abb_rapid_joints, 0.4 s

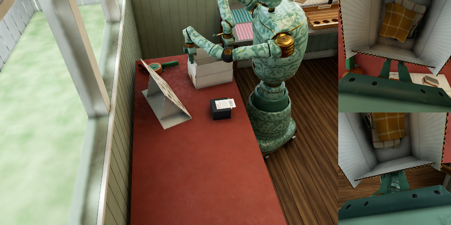R joints 140 14 -124 129 129 -59 103, 330 -59 182, 1 1 -100, 14 -99 -1, 20. L joints 87 -7 -60 50 109 -132 -73, 582 -23 178, 0 -1 -100, -14 99 -1, 21. Torso joints 293. Base. Camera 749 1659 1353, 2 -72 -70, -99 8 -11
T_ROB_R: MoveAbsJ [140.3,13.8,-124.2,129.3,128.8,-58.8,102.8], vmax, fine, tool0;
T_ROB_R: g_MoveTo 20.0;
T_ROB_L: MoveAbsJ [87.4,-7.1,-59.8,50.0,108.7,-132.3,-73.3], vmax, fine, tool0;
T_ROB_L: g_MoveTo 20.6;
Set_torso [293.1];
Set_base [0.0,0.0,0.0];

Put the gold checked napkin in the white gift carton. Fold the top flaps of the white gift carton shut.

T_ROB_R: MoveAbsJ [139.1,13.6,-124.8,127.4,128.3,-59.2,101.7], vmax, fine, tool0;
T_ROB_L: MoveAbsJ [86.2,-5.9,-60.7,54.2,110.6,-133.4,-69.9], vmax, fine, tool0;
Set_base [0.1,-0.1,0.0];
